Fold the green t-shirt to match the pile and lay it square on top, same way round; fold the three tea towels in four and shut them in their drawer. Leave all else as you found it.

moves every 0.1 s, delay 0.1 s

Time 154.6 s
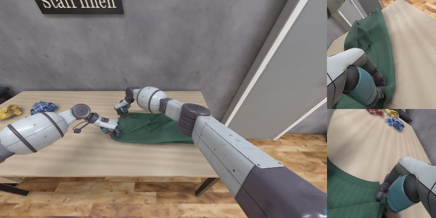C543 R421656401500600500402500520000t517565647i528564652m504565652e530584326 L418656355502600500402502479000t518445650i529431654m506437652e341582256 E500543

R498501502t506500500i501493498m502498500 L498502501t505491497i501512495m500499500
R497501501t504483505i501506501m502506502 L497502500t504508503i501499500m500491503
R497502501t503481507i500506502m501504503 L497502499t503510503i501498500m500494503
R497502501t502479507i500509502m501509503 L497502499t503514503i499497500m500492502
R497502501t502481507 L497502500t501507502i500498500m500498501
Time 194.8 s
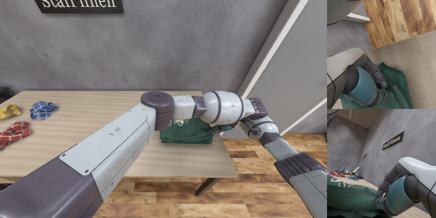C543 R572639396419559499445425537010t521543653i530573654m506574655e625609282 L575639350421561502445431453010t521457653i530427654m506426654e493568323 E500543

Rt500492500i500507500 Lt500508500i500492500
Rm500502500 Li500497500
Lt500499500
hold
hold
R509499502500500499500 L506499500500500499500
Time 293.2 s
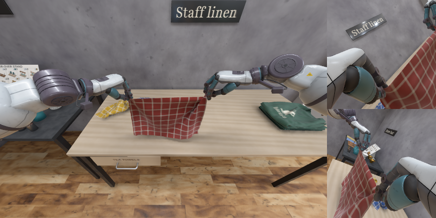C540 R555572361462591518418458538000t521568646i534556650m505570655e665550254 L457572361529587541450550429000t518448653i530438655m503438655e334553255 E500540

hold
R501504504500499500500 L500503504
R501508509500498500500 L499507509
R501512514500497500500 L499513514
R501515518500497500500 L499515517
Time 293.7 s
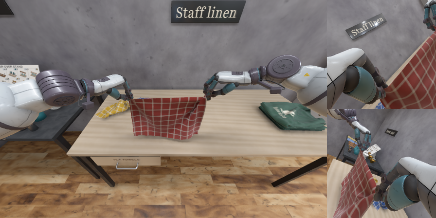C540 R556574364461591517417458536000t521568646i534556650m505570655e664552258 L457574363529587541450550429000t518448653i530438655m503438654e335555257 E500540

R502517520499497500500 L499517519
R502518521500497500500 L499517521e505505511
R502518521500497500500 L498518521
R501518521500497499500 L499518521501500499500
R500517521 L499518521502500499500
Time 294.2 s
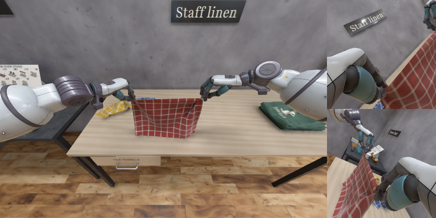C540 R556584374460590514415457531000t521568646i534556650m505570655e659557267 L457584374529587541450550429000t518448653i530438655m503438654e338559263 E500540

R500518521500498500500 L498518522502500499500
R501518521500498500500e490507516 L499519521502500499500
R501518522 L499518521
R500516522501498499500 L500518521502500499500
R500518522 L499518522
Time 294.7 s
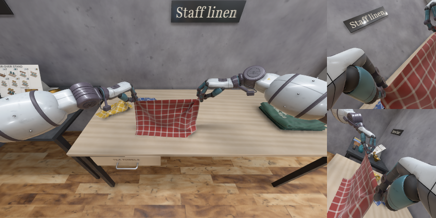C540 R556593386459591512414458528000t521568646i534556650m505570655e653562277 L457593385530585543451553430000t518448653i530438655m503438654e342565268 E500540

R500517522500498500500 L499518522502499499500
R501517522500498500500 L499517522
R501517522 L499517522502500499500
R500517522500498499500 L499516522
R500517522 L499517522502500499500
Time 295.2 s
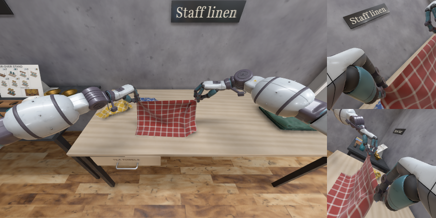C540 R556603398459591511413457525000t521568646i534556650m505570655e644568287 L457602397532583545452556432000t518448653i530438655m503438654e346571274 E500540

R500517523501498500500 L499517522502500499500
R501516522501498500500 L499518522502500499500e509506512
R500516522500498499500 L499517522502500499500
R500516523500498499500 L499515523502500499500
R500516524501498499500 L499515523502500499500
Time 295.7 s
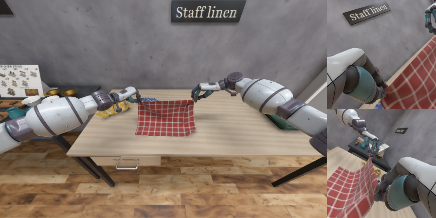C540 R556611410458591509412458520000t521568646i534556650m505570655e633572298 L457611409534581547453558433000t518448653i530438655m503438654e352574281 E500540

R501516524501498499500 L498516523502499499500
R501515523500497499500 L499516523503499499500
R500513521500497499500 L499514521503500499500
R500511519501498499500 L499511518502500499500
R500508514501499499500 L498507514
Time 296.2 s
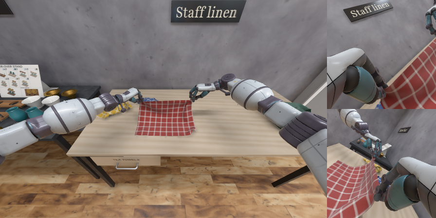C540 R556619422458590507411457516000t521568646i534556650m505570655e619574309 L457619421535579551455562436000t518448653i530438655m503438654e358577287 E500540

R501505509500499499500 L499506509501500499500
R501502505 L499502505
hold
hold
hold
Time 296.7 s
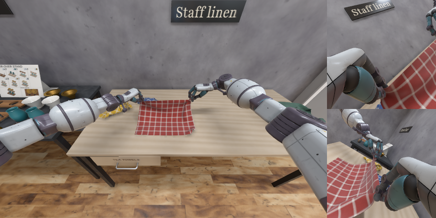C540 R556621425458591506410458514000t521568646i534556650m505570655e614574312 L457621424536578551455563436000t518448653i530438655m503438654e359577289 E500540

hold
hold
R498499501500501500500 L497499501
R496498503500502500500 L495498503
R493497504500503500500 L492497505
R491497506500504500500 L490497506501500500500
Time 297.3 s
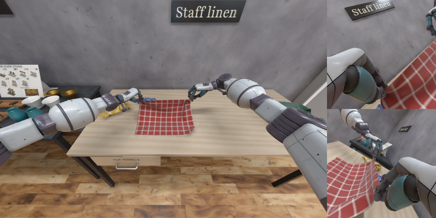C540 R555621426459591507411458516000t521568646i534556650m505570655e614574312 L455621425536578551456563436000t518448653i530438655m503438654e359575290 E500540

R490496507500504500500 L488496507
R489495507501504500500 L487496507
R488495507501505500500 L486494508
R489496507500505500500 L487496507501500499500
R490496507500505500500 L488496507
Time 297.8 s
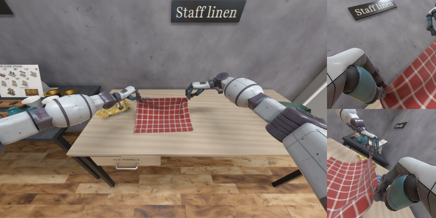C540 R549619430460591511412458523000t521568646i534556650m505570655e614573313 L449618429536577552456564437000t518448653i530438655m503438654e358566292 E500540

R491496506501504500500 L490497506
R493496505501503500500 L492497505
R496498503 L494498503
R498499501500501500500
hold
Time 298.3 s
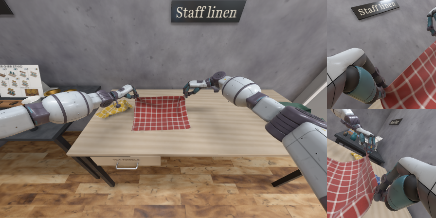C540 R545617432460591513413458527000t521568646i534556650m505570655e613573313 L445617432537576553456565437000t518448653i530438655m503438654e358561294 E500540

hold
hold
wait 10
R500503499 L499505498
R500507498500498500500 L498509495
R500512495500497501500 L498513492
